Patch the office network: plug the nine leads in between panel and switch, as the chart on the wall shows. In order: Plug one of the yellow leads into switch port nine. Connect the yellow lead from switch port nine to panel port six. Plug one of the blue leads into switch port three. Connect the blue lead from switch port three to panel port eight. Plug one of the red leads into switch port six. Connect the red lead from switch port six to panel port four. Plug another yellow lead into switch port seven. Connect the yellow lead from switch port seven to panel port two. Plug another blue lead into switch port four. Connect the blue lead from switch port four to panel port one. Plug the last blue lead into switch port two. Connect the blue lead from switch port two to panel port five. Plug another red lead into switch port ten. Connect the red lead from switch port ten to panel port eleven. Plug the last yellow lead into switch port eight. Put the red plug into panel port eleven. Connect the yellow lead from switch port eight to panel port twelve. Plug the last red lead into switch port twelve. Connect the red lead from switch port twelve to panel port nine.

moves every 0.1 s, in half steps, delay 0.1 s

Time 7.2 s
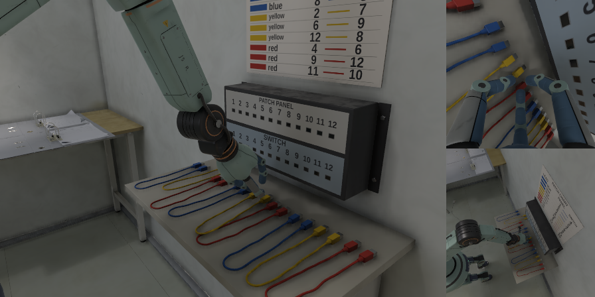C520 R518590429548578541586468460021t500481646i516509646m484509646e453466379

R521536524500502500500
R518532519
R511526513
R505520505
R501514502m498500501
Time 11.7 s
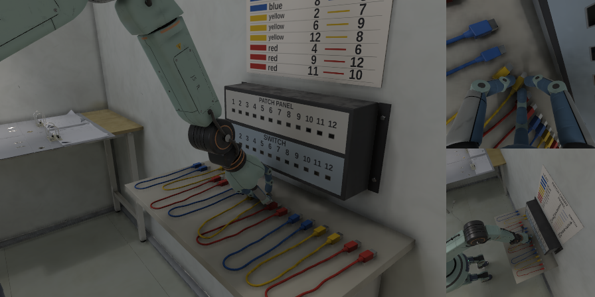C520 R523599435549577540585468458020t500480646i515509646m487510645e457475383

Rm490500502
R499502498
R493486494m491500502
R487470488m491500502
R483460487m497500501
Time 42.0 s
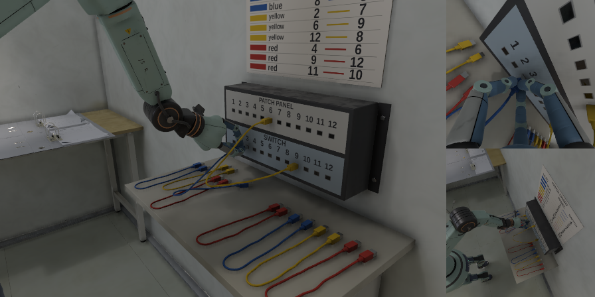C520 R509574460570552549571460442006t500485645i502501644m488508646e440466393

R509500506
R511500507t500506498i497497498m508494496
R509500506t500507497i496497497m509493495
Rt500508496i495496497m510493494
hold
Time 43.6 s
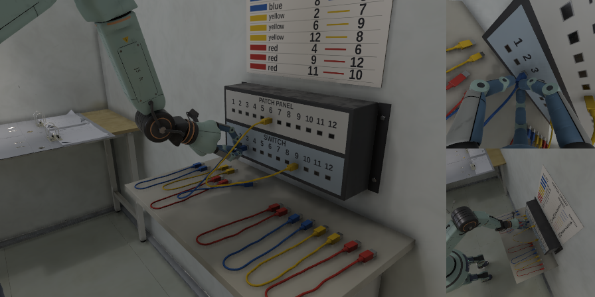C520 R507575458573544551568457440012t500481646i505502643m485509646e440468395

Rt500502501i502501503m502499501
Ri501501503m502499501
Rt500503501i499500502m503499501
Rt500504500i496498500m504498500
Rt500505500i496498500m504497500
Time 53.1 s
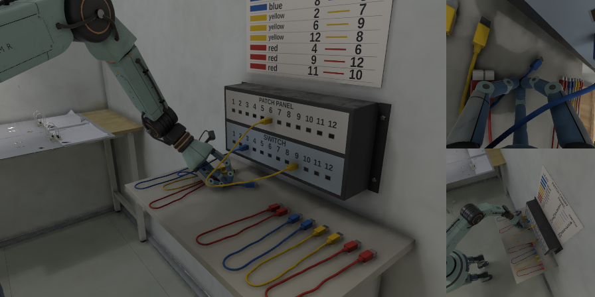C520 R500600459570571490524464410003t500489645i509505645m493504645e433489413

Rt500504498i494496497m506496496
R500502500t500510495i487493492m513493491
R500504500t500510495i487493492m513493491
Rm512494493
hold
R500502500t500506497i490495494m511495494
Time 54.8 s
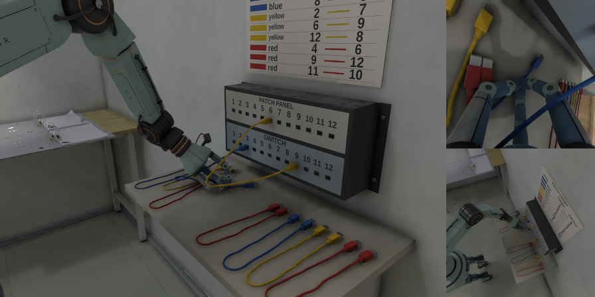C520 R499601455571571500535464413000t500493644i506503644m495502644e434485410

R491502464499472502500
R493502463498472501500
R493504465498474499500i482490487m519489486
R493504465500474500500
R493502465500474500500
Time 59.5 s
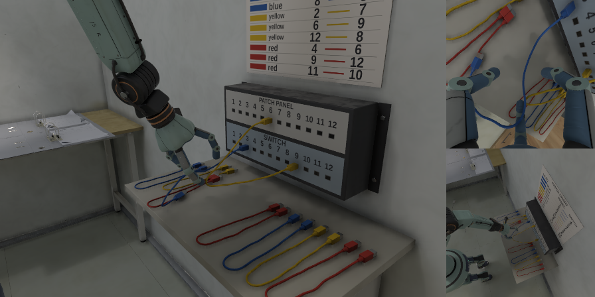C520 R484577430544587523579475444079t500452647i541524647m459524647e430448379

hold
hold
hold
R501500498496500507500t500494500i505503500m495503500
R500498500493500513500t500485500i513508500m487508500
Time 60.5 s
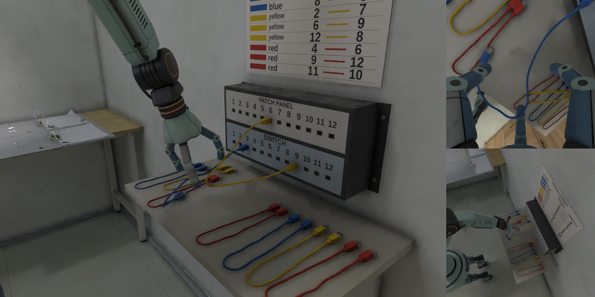C520 R483577430527595514582485446108t500438647i554531647m446531647e432449379

R496494501492500508500
R496498501495500503500
hold
hold
R500492500499500496500t500504500i499499500m501499500
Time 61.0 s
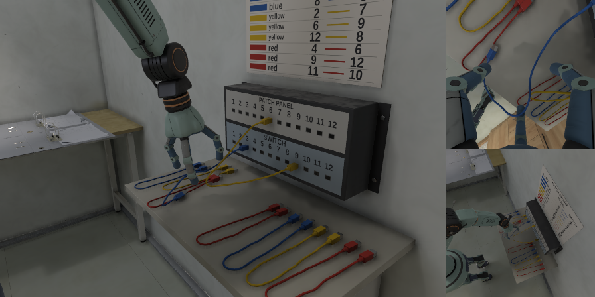C520 R482576431519598508583488446109t500437647i554531647m446531647e433450380

R500484500496500491500t500515500i490495500m510494500
R498476501493498486500t500514500
R495470503492498483500t500509500i490495500m510494500
R495468505491498479500i490494500m510494500
R492470506492496475500t500501500i490494500m510494500
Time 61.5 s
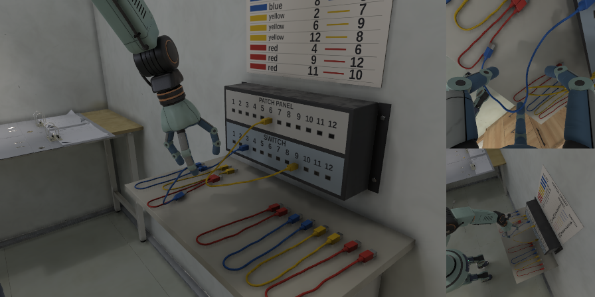C520 R482571431528596504582478448086t500451647i545527647m455526647e429447379

R487476509494494474500t500503500i490494500m510494500
R483484510494492476500t500511500i489494500m511494500
R479490515496490476500t500512500i489494500m511494500
R475496518498490477500t500512500i489493500m511494500
R473504518500488477500t500512500i489493500m511494500
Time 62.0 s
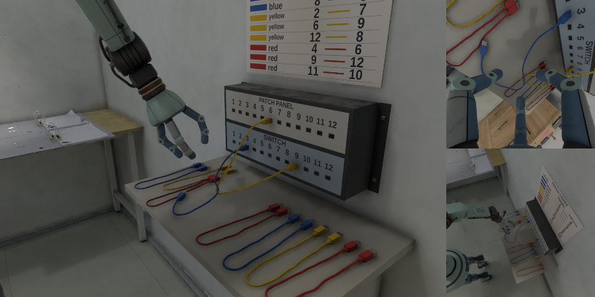C520 R479565433549587502578457455058t500460647i531518647m470518647e422445380

R471510515502486478500t500512500i489493500m511494500
R474516514503486480500t500512500i494497500m505497500
R477522508505486483500t500511500i495497500m505497500
R480526505506486485500t500508497i489494495m511493495
R481528503508486486500t500504500i498499500m502498500
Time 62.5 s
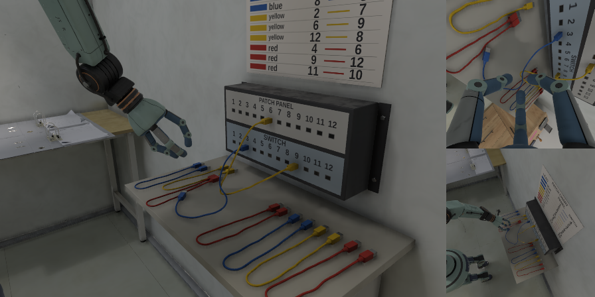C520 R472568437564576510573443463028t500477647i519511647m481511647e418447386

R482530499511486490500
R484532498512486493500i504502502m496502502
R486534496514488495500
R488536497516488500500
R489536495517488505500
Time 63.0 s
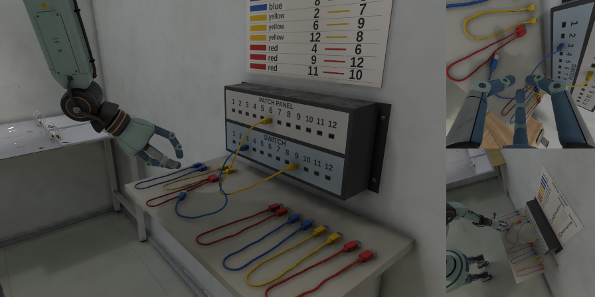C520 R467576437569568525572440466021t500481647i516509647m484509647e419451391

R489536493518490509500
R489534493520492511500
R489534495521492516500
R489530495519494515500
R491526496517496515500
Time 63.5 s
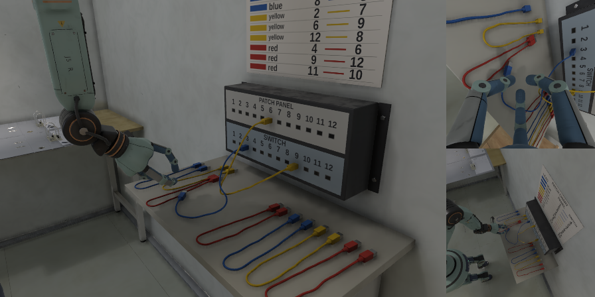C520 R464586436560568543580452463022t500481647i517509647m484509647e425457395

R494518498513498514500
R497512497508498510500
hold
R500502500502500501500
hold
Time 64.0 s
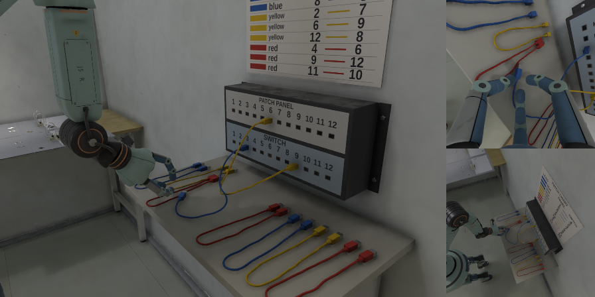C520 R462590435552569551585464461022t500481647i517509647m484509647e430460395

hold
R500500500
hold
R502500499500496500500i499500500
R507502498499486502500
R510502494499476502500
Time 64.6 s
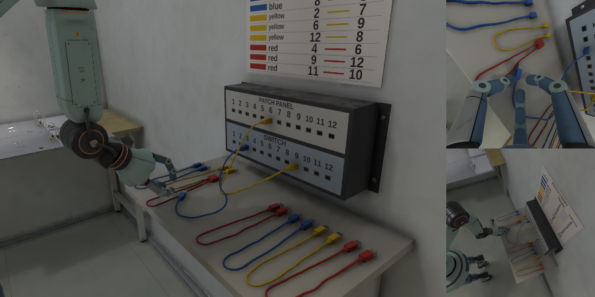C520 R463590436551568552586465463022t500481647i516509647m484509647e430460395

R514502493499470502500
R516504494499464502500
R516504494500460500500
R516504494501460498500
R514504493501462498500
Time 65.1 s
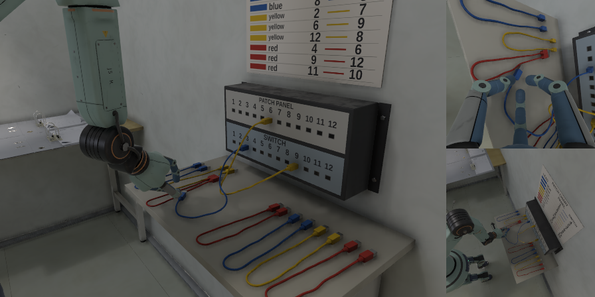C520 R466591434532569565593465492021t500481647i516509647m483509647e441461387

R512502495501468498500
R509502496501476498500
R504500499501486498500
R502500501501494498500
R500500500
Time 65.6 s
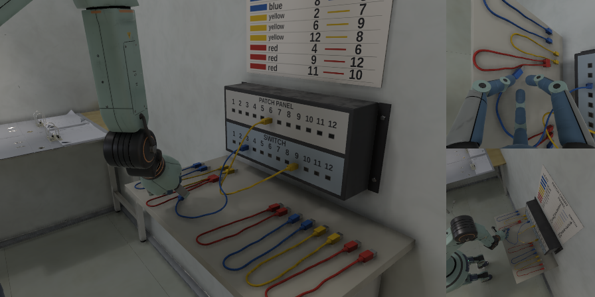C520 R468592434518568571592463512021t500481647i516509647m483509647e448462381

hold
hold
R504514518
R506528533499500502500
R506532533
R506528526
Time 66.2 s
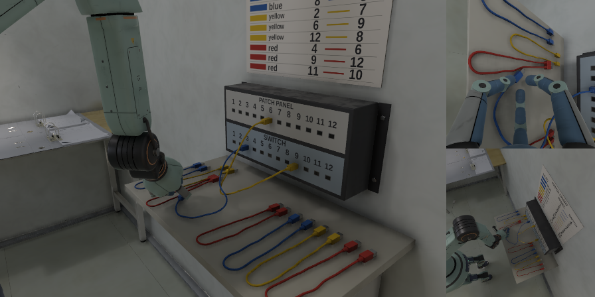C520 R469595437517568571592464513021t500481647i516509647m483509647e449465384

R504524518
R502520509
R501512502
Rt500504501i495497500m505497500
Rm504497500
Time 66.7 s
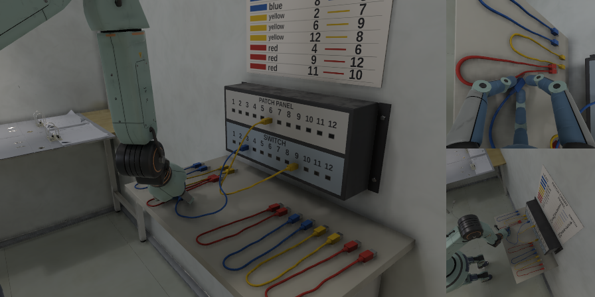C520 R469600441517568571592464513020t500484646i516509647m484510647e450471387

Rt500503501i495497500m504497500
Rt500497500i495497499m499499499
Ri495497499
Ri495497499
Ri496497500
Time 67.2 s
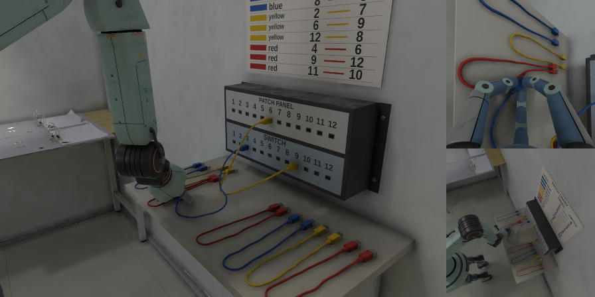C520 R469600441517568571592464513012t500486645i509505647m486510647e451471387

Ri496498500
Rt500500501i497498498m502497499
Rt500503499i493496495m507495497
hold
R502500501t500504499i492496496m507495497
R500492500t500504498i492495495m508494496
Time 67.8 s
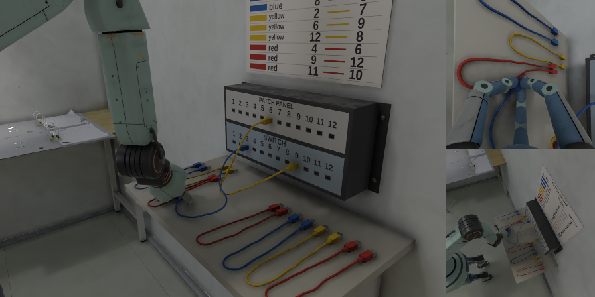C520 R469600441517568571592464512009t500486645i507504646m487509646e451471387

R500478500t500505498i491495495
R501466498i494497496
R501456498
R500456500
R500464500
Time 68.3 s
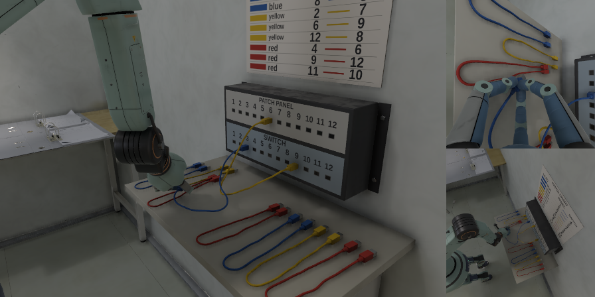C520 R470592441517568571592464512006t500486646i502501644m487508646e447464384

R500474500
R500486500
hold
hold
R518482488501508498500
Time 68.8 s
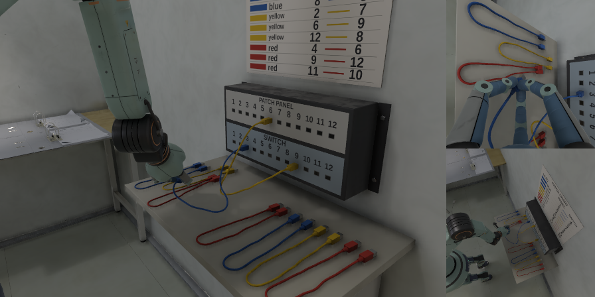C520 R469587441517568571592464513005t500486646i502501644m487508646e444459382

R538464475503516497500
R553448462503526495500
R563438457503532495500
R568432454506534493500
R572432453508534494500t500507497i495497497m509494495
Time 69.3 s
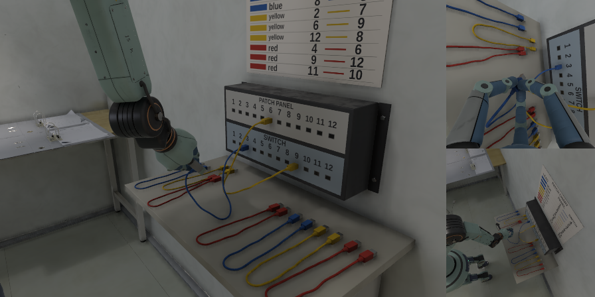C520 R483575433534565568591460492005t500486646i502501644m487508646e441452374

R573432451508534492500t500508496i494496496m510493494
R573432451508534492500i493496496m511493494
R573432457510534492500
R578436464510534492500
R584450487512530493500
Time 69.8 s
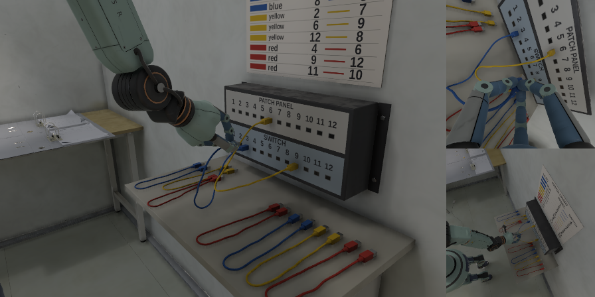C520 R504556420558557558581457461005t500486645i502501644m488508646e434443363

R586466510512524493500
R577486528509516496500
R562500539504508499500
R548504537
R536504528
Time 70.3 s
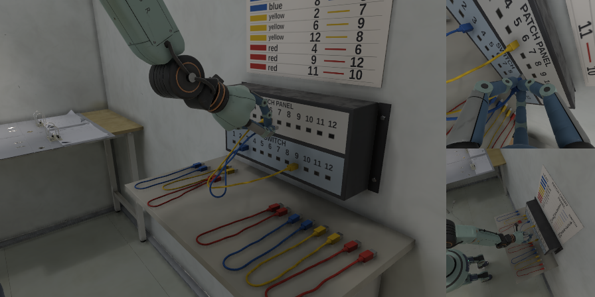C520 R524550425569551552572458445005t500486645i502501644m488508646e438446365

R519502513501500498500t500506497i496497497m509493495
R505502503t500505498i497498498m507494496
hold
hold
R507500506
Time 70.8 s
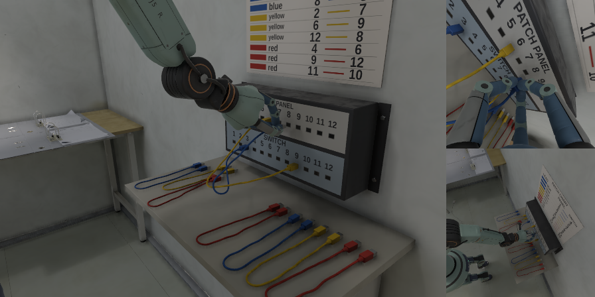C520 R528550428569550552572458445005t500485646i502501644m488508646e441448367

R512500511501500498500
R510500509
R507498504
R505498503
R507500504
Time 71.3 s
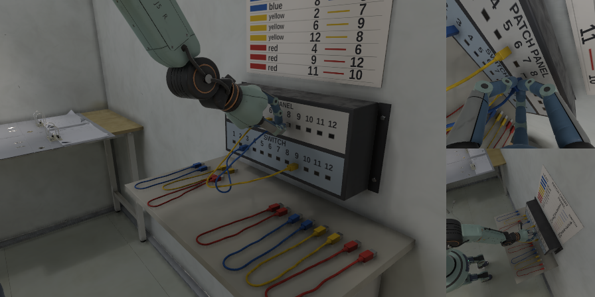C520 R530550429570549552572457445005t500485646i502501644m488508646e442449368

R509500506
R509500506
R509500506
R511500507t500507496i497498498m508494495
R509500506t500508496m509493494
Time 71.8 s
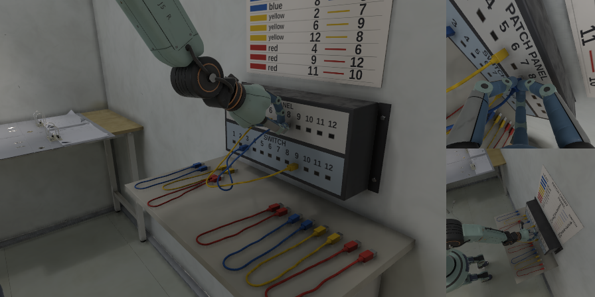C520 R532550431570549552572457445005t500485646i502501643m487508646e443450369

Rt500509496i495497497m511493494
hold
hold
R502502501t500504498i498498499m505496498
R497502497t500499500i501500500m500499500
R484506490503500495500t500498500i502501500m498501500
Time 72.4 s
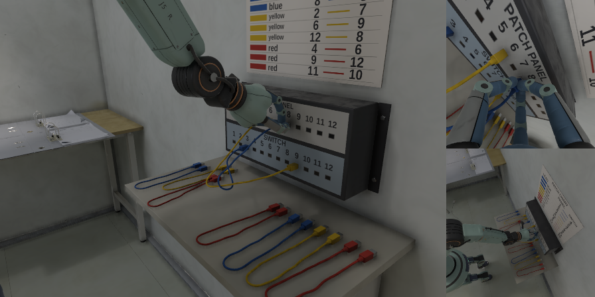C520 R532550431570549552572457445005t500485646i501501643m487508646e443451369

R474508483506500491500t500496500i504502500m497502500
R479504484i503502500
Rt500499500i503502500m499500500
Ri509506502
Rt500503501i501501503m503498501
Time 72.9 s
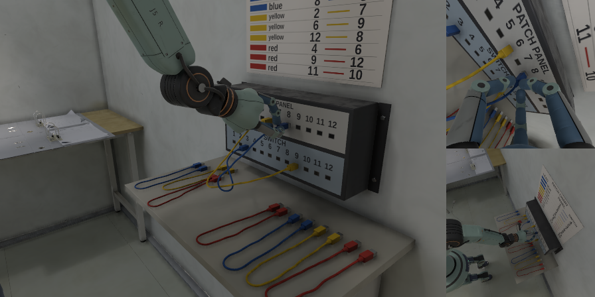C520 R529551428572545554570456443012t500482646i505503643m484509646e443450369

Rt500503501i501501503
Rt500504501i499499502m503498501
Rt500505500i496498500m505497500
Rt500505500i496497500m505497500
Rt500505500i496497500m505497500
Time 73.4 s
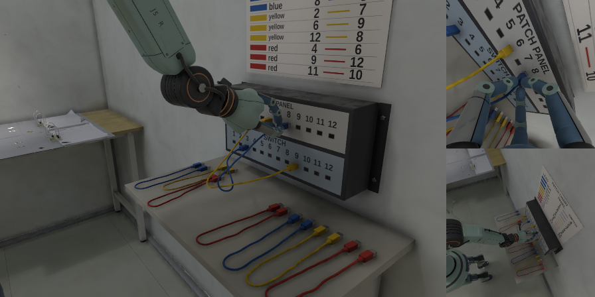C520 R529551428572545554570456444007t500487647i507504647m489507647e443450369

Rt500505500m505497500
Rt500500499
Rt500509495i488493492m513493492
Rt500518490i478488484m522487484
Rt500516492i481490487m519489487
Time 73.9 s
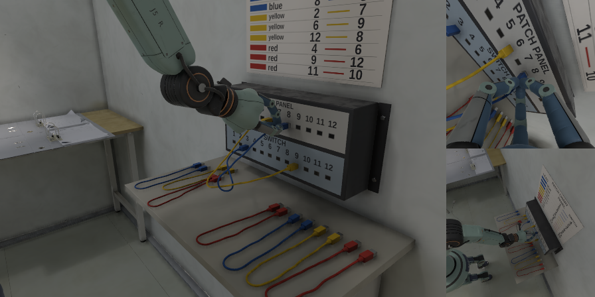C520 R529551428572545553570456444000t500490647i504501647m492504648e443450369

R505500505t500510496i488494493m513493492
R510498509t500506498i492496496m509495495
R515498512
R521498516
R522498518
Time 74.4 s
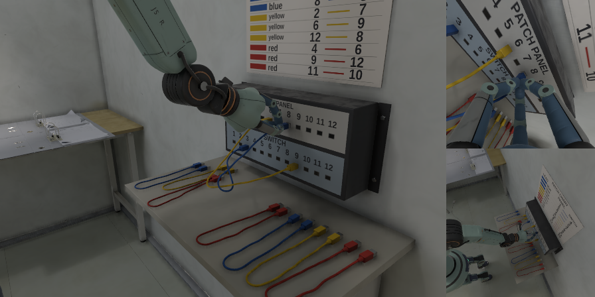C520 R529551428571546553570456444000t500491647i503502647m490504648e443450369

R524500519502500499500
R520500518
R517502515m511495495
R506502508t500503498i497497497m507497496
R498504501t500498499i505502499m501501498
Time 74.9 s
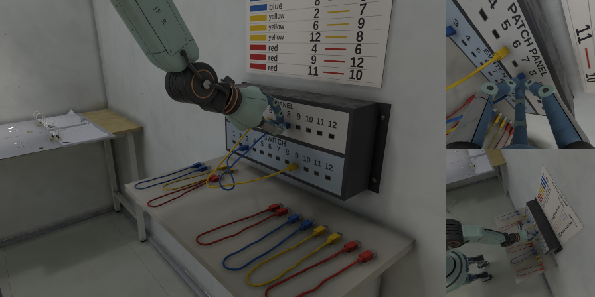C520 R530550429571546553570457443000t500491647i503503647m490504648e443451369

R496504501t500494500i510505500m497503499
Rt500493500i510505500m496503499
Rm495503500
hold
R497498497t500496500i504502500m496502500
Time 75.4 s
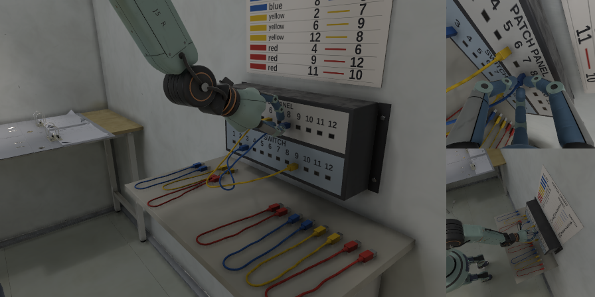C520 R530551429572545554570456443015t500484646i513508646m487508646e443450369

R479488484t500497500
R459482477t500505500i496497500m504498500
R433498487495498505500t500505500i496498500m504498500
R417524507491494512500t500505500
R412546527490492516500t500505500i496498500m504497500
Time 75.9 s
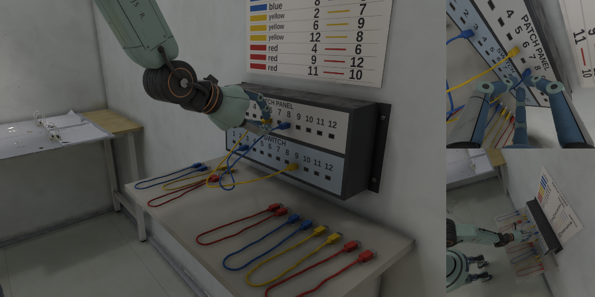C520 R519550426570548553571457445012t500486646i512507647m487507647e438446367

R416558538490492516500t500502499i497498498m503498498
R419564543488490515500t500511494i485491491m515491491
R420564543488488515500t500503499i496497498m504498498
R419564543486488515500t500510495i488493493m512493493
R421562541486488513500t500504499i495498498m505498498
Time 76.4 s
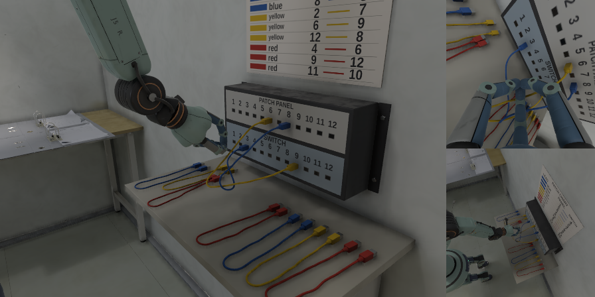C520 R495566436557562553582462456000t500492645i506503644m493504644e434447374

R421566541486488513500t500499501i502501502m499501502
R421566541486488513500t500499500i500500501m500501500
R428568539486490513500t500498501i503502502m497502502
R440566532489492512500t500503499i496498498m504498498
R464560519491496510500t500509496i489494493m510494494
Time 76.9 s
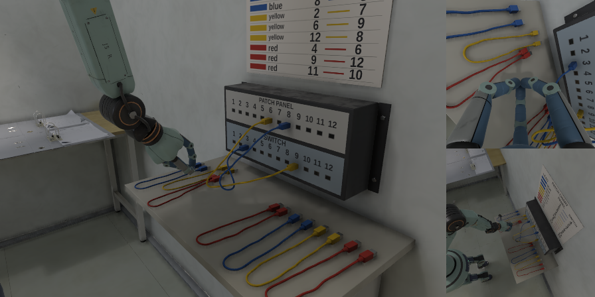C520 R474585447544575549589467470003t500490646i508504646m492505646e432455387

R488544507492500506500t500513493i484491489m515491490
R498524499t500498501i502501501m498501501
Rm498501502
hold
hold
R508512510
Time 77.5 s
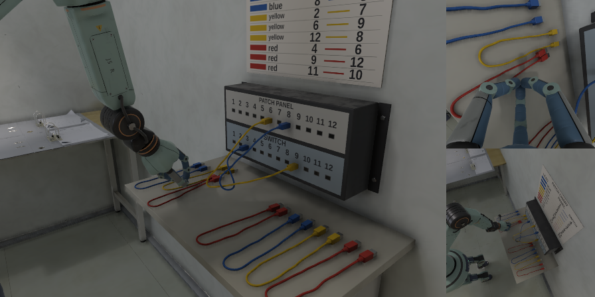C520 R471593448541579546591469471003t500491646i508504646m492505646e433461394

R514526518
R514528518
R509524513502498501500
R506520508
R505516503
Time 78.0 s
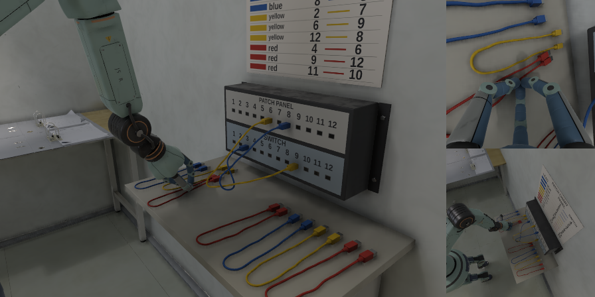C520 R473598452541579546591469472003t500490646i508505646m492505647e435466397

R503510503
hold
hold
Rt500499501
R500502500498502501500
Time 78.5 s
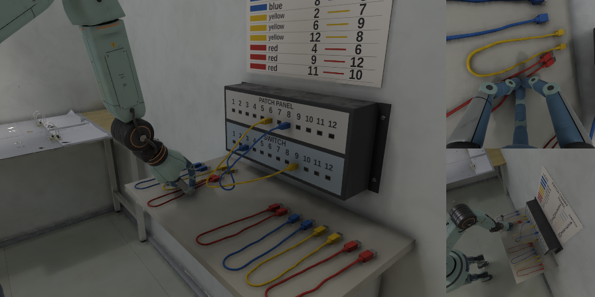C520 R474600452541578547591469472002t500491646i508505646m492505646e436468398

R499504498
R494504484498496499500
R492504469500490500500t500498501
R489502462500488500500
R487504462500490500500t500497502
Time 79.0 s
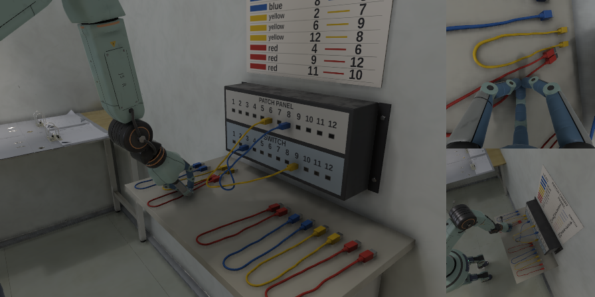C520 R473600448539579548592469476002t500492646i508505646m492505646e437467397

R487504462498494499500t500497502
R489504464t500490502i505503500m494503500
R492504477499498502500t500488502
Rt500488502
R499504498t500489502m496502500
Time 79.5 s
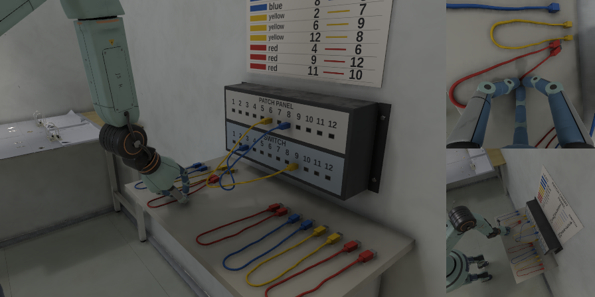C520 R470600441537579550593469479009t500489645i512507646m489507646e439465394

Rt500489503m496501501
hold
Rt500493503i499499500m498500501
Rt500502499i493496496m506496497
Rt500508497i487492493m512493494
Rt500510495i485492491m515491491
Rt500507497i491495495m509495495
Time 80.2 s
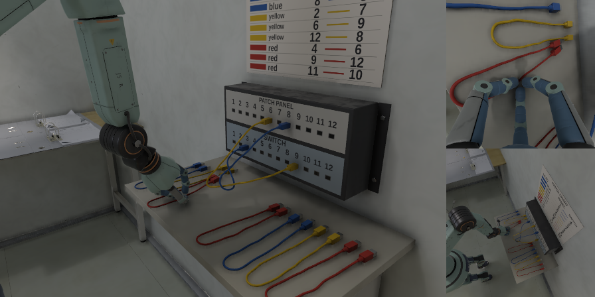C520 R470600441536579549593470480004t500488644i508504643m491505644e439465394

Rt500504499i494497497
Rt500504499
Ri493497497
Rt500505498
Rm507497496
hold
Ri493496496
Rm507497496
Rt500499503i501501504m498502504
hold
Rt500500503i500500503m500501503
Rt500503501i496498500m503498500
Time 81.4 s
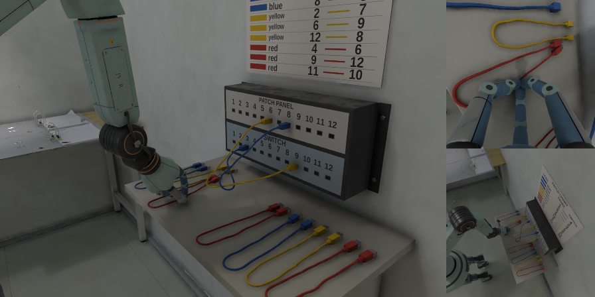C520 R470600440537579549593470480001t500492646i507504647m492505646e439465394

Ri495497499m504498500
Rt500505500i494496499m504497500
Rt500505500m505497500
R502506501t500506499i494495498m506496499
R501506498t500505499i495496497
R495506488t500507497i489493494m508494495
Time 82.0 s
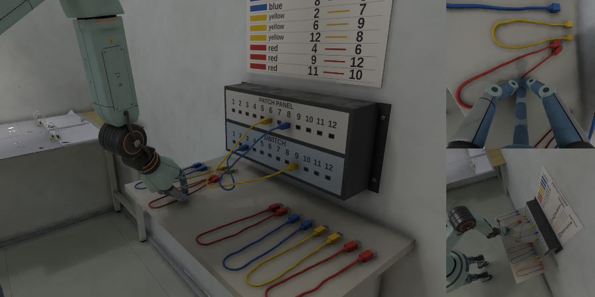C520 R470600440537579549593470480000t500494648i507505650m494505649e439465393

R488506474t500511494i484490490m513491491
R484506467t500513493i481488488m516489489
R482504466t500512493
R481504468t500511494i483488489m514490490
R484504473i483489489m514490491
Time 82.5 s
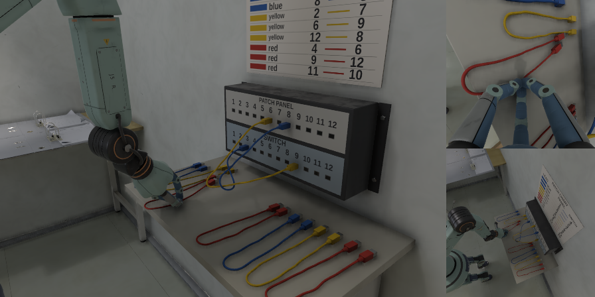C520 R467600433537579549593469480000t500496648i506505649m495505648e439464392

R492504483t500505496i490492492m508493493
Rt500495498i500498496m499499497
R499504498t500490499i506502497m493502498
Rt500489500i507503498
Rt500490501m494502500
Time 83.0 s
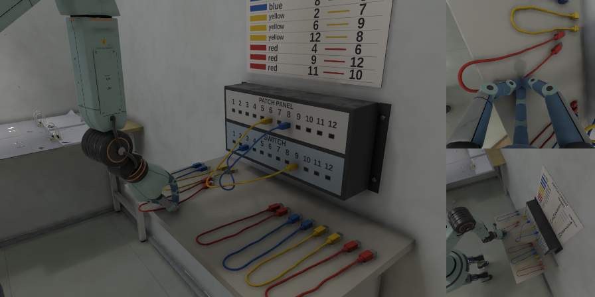C520 R465600431537579549593470480003t500492645i508505646m492506646e439464392

Rt500490502m495502501
Rt500491503m495502502
Rt500491503
Rt500494503i499499500m498500501
Rt500499500i495497497m503497498
Rt500504499i491495495m508495496
